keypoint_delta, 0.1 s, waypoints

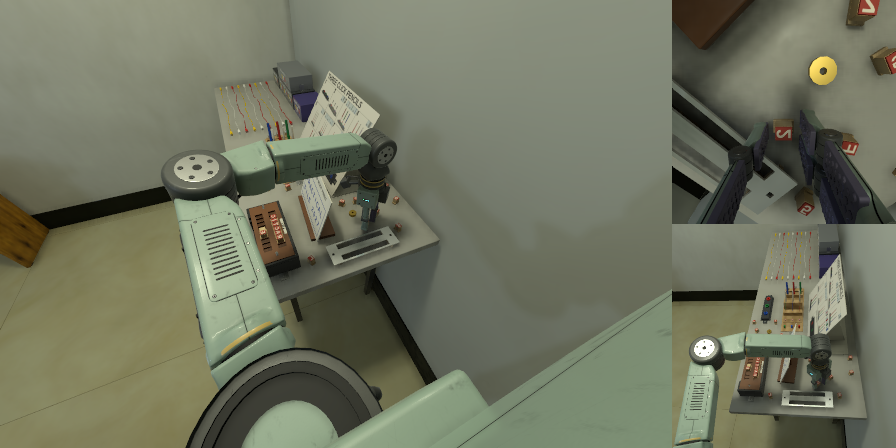R 94 536 490, 1 100 1, 38 -1 92, 30. Base. Camera 1346, 0 75 66, 100 0 0

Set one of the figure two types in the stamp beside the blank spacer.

R501500501509500526487501470
